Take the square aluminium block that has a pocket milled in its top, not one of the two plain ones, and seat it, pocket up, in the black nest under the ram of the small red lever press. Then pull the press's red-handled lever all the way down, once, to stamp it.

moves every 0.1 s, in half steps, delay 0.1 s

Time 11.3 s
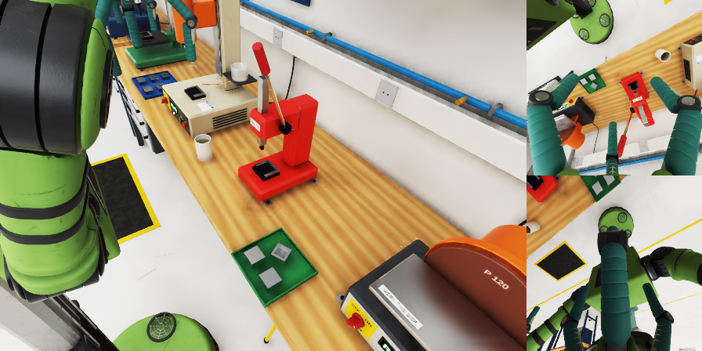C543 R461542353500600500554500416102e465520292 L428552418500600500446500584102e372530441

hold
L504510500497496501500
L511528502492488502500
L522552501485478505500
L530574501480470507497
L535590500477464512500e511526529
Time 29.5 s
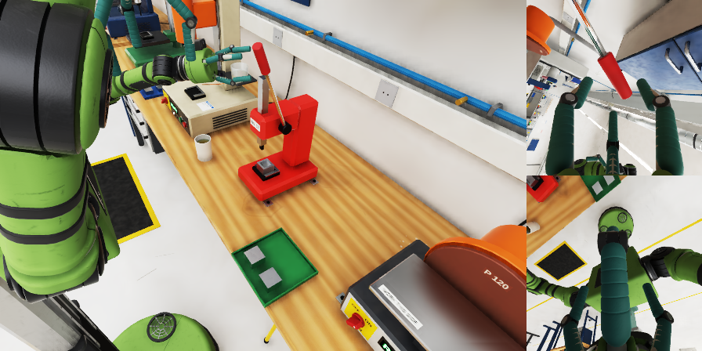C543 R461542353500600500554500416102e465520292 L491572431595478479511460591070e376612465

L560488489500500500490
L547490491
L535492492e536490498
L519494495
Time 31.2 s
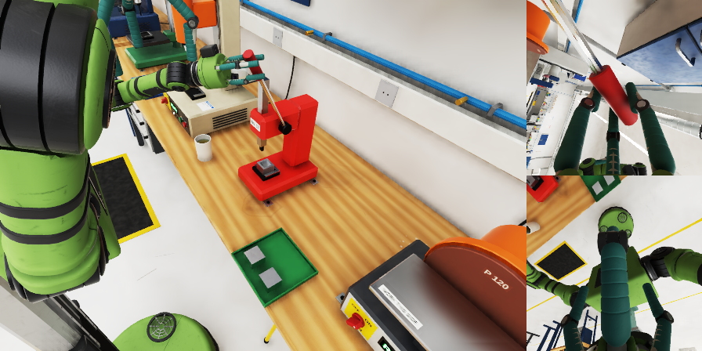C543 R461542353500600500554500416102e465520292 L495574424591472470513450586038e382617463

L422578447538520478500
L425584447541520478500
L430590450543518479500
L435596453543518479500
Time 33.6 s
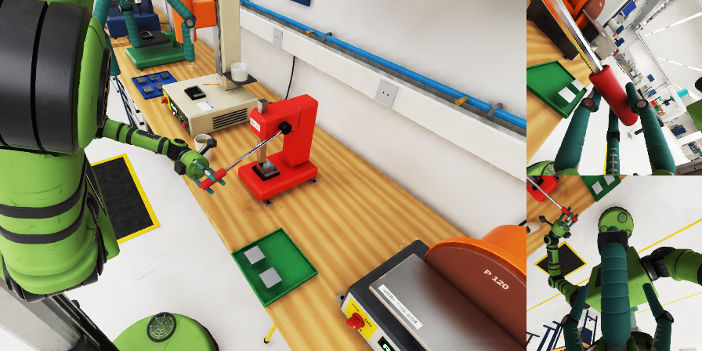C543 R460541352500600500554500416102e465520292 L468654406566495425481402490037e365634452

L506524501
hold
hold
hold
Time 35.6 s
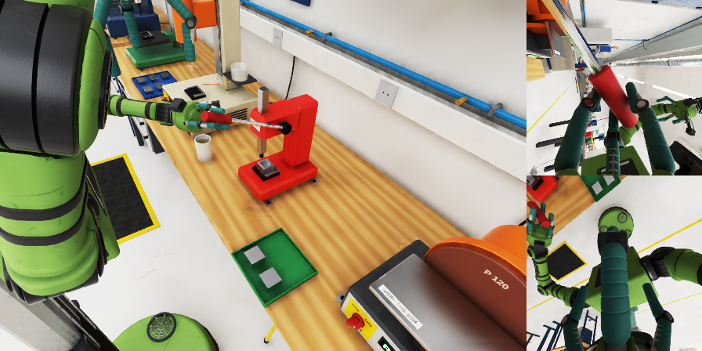C543 R461542352500600500554500416102e465520292 L476598411578472444513420558037e365620461

L561402545457482521500
L567406548459482522500
L572412551459480522500
L575418553460478521500
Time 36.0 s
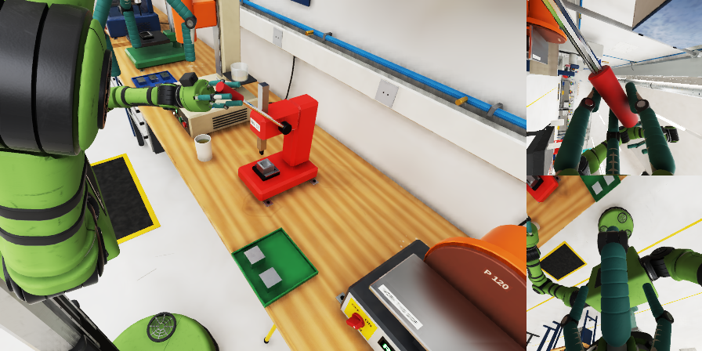C543 R461542352500600500554500416102e465520292 L485585417585471456516434573037e370617463

L575428553463478520500
L572438551466480519500
L561450545472482516500
L551462539478484515534
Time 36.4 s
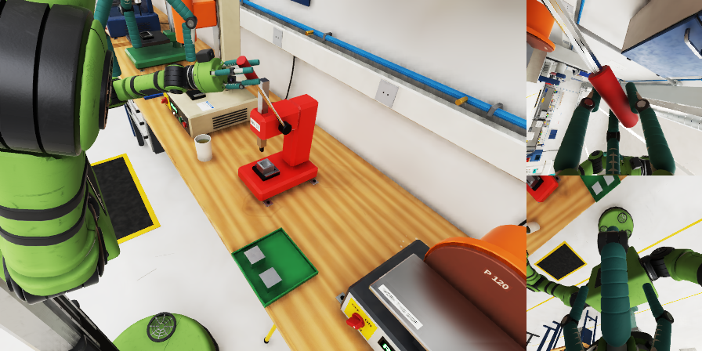C543 R461542352500600500554500416102e465520292 L496574424592475470514451586038e381613465

L538474529484488511500
L526482520489492507500
hold
L502492504497496501506
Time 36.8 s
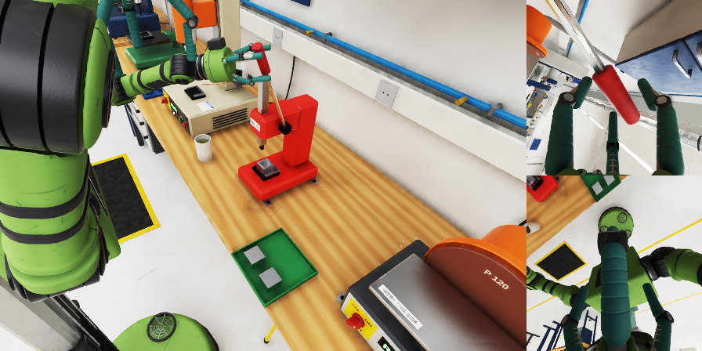C543 R461542353500600500554500416102e465520292 L503570429595479478512459591072e389610465

L486498504
L470506508498498499509
L446512513
L425518517500500500510
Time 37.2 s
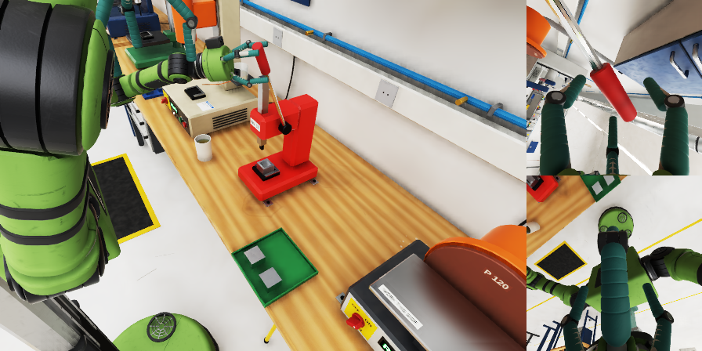C543 R461542352500600500554500416102e465520292 L499570430595479479511460591088e385611465

L406520521
L396522523500500500506
L403520519
L419518515500502500500
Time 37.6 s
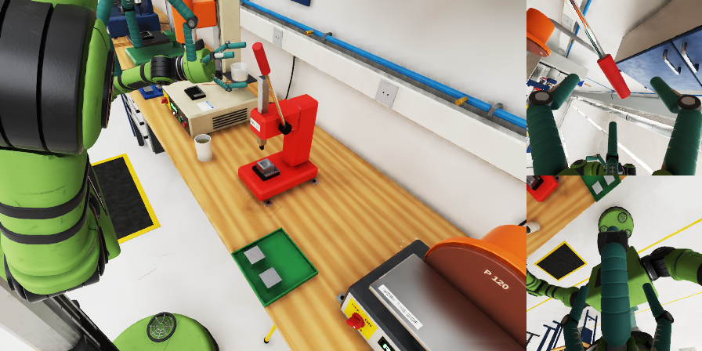C543 R461542353500600500554500416102e465520292 L484573433596478480510460591102e368611465

L448512509
hold
hold
hold
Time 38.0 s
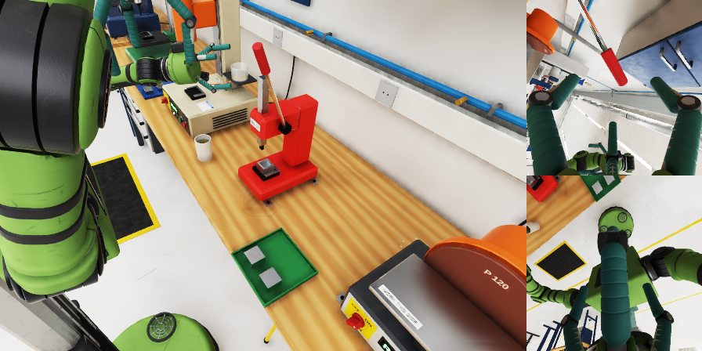C543 R461542352500600500554500416102e465520292 L478575435595479479511460591102e359609464

L500500500
hold
hold
hold
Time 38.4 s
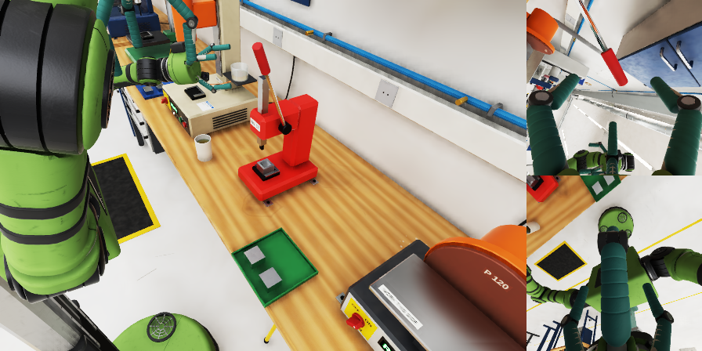C543 R461542353500600500554500416102e465520292 L478575435595478479511460591102e359608464

hold
hold
hold
hold
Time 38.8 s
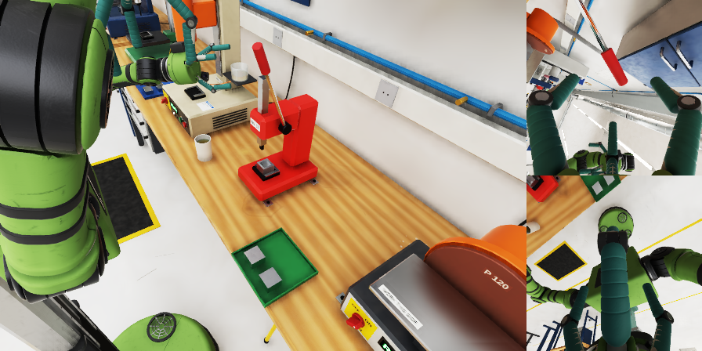C543 R461542353500600500554500416102e465520292 L478575435595479479511460591102e359608464

hold
hold
hold
hold
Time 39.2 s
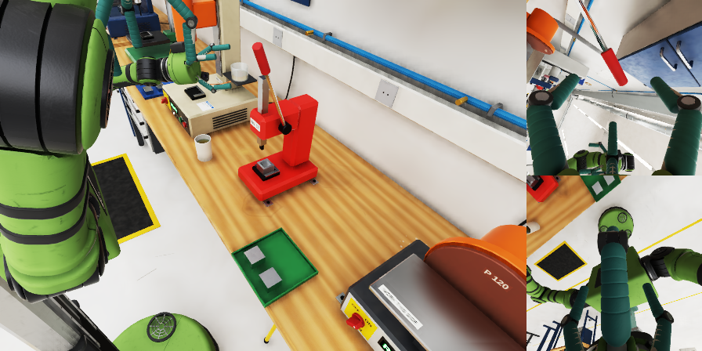C543 R461542353500600500554500416102e465520292 L478575435595479479511460591102e359608464

done
